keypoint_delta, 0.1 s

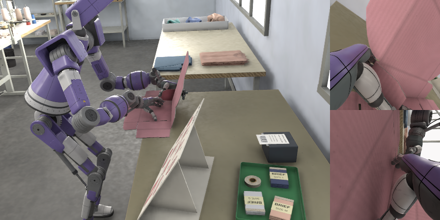R -68 777 1602, 77 64 -8, 14 -5 99, 96, tips 12 -37 105, 21 130 107, 4 131 108, -13 131 104. L -1 726 1726, -5 28 -96, -100 0 5, 96, tips 15 19 119, 22 -130 110, 4 -111 123, -12 -111 119. Base. Camera 1579, -2 43 90, 100 5 0

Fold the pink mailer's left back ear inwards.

R502516498496498492499507492t511503502i515482509m500500500 L502501500499500500499500500t499516488i500487485m500483487r500485490 B500500500
